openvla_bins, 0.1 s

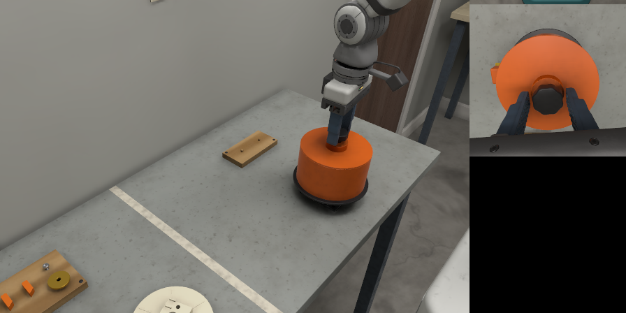R 207 -48 854, -2 79 61, -61 47 -64, 44. Base. Camera 632, 1 -80 -60

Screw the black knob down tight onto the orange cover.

128 128 128 128 102 108 102 128 128 128
